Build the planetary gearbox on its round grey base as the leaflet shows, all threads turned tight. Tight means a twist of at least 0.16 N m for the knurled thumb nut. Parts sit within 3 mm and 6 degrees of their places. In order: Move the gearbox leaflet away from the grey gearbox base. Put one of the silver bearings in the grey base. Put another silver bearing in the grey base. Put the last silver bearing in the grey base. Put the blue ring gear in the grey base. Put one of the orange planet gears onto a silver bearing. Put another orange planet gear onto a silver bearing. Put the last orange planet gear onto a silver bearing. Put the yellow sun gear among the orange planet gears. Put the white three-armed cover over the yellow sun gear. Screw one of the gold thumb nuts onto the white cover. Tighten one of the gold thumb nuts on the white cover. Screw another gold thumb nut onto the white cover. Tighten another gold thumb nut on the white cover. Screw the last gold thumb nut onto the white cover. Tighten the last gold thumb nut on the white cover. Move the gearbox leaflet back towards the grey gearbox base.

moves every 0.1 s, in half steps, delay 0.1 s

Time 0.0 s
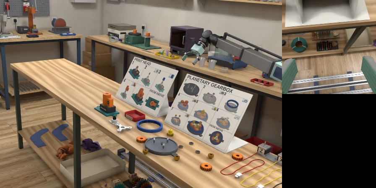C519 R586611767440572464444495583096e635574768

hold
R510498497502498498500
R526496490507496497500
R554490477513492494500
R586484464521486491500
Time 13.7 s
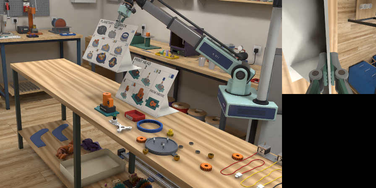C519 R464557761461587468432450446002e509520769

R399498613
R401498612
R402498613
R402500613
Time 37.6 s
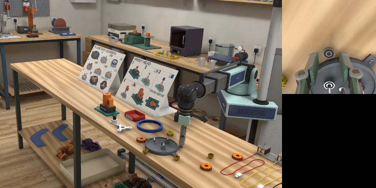C519 R560663581500600500480500402033e575606601

hold
hold
R500510500
R500522500
R500532500
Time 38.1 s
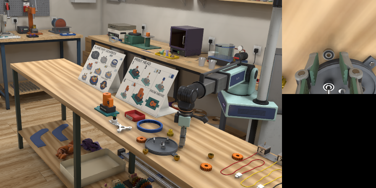C519 R560664581500600500480500402033e575607601

R500532500
R500522500
hold
hold
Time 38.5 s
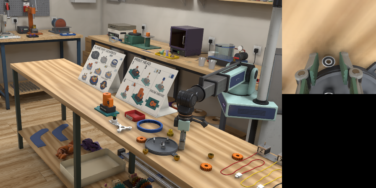C519 R560669581500600500480500402033e575612601

R500500500500500500466
hold
hold
hold
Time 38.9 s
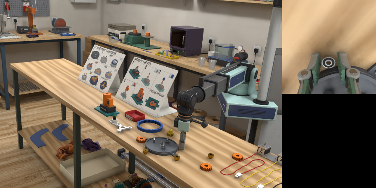C519 R560669581500600500480500402021e575612601

hold
hold
R499486498
R493468500
R471442501500496500500
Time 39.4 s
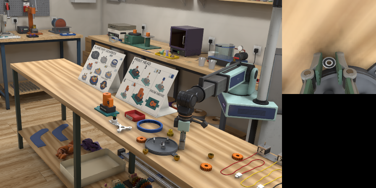C519 R560669581500600500480500402020e575612601

R444426504500494500500
R408434505500490500500
R381454507500488500500
R373478508500486500500
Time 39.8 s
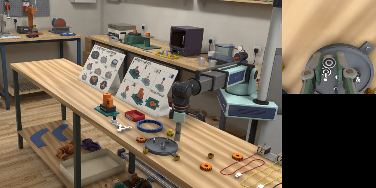C519 R552658581500600500483500401020e567602601

R381492507501486502500
R415506505501490502500
R448514503
R477514502
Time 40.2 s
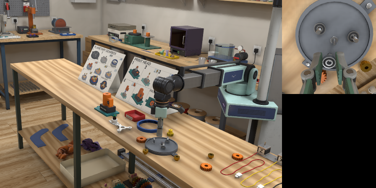C519 R530655582500600500492500400020e546600600

hold
hold
R500500500
hold
hold
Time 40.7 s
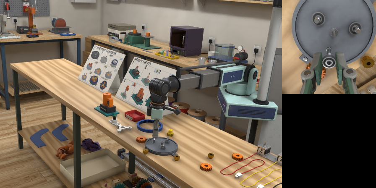C519 R528657583500600500492500400020e546601600

R500504500
R500508500
R502512499500498500500
R502510499
hold
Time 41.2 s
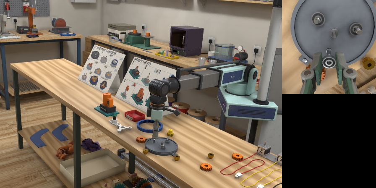C519 R528658583500600500492500400020e546602600

R500504500
hold
hold
hold
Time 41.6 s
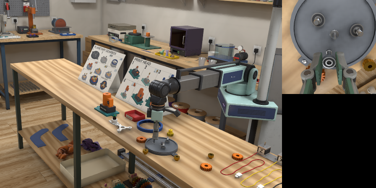C519 R528659583500600500493500400020e546603600

R500502500
R500506500
R500516500
R500524500
R500528500
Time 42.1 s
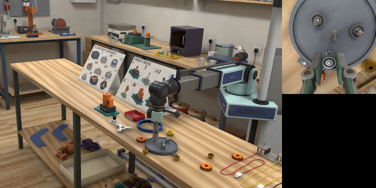C519 R528661583500600500493500400020e546604600

R500528500
R500522500
R500514500
R500508500
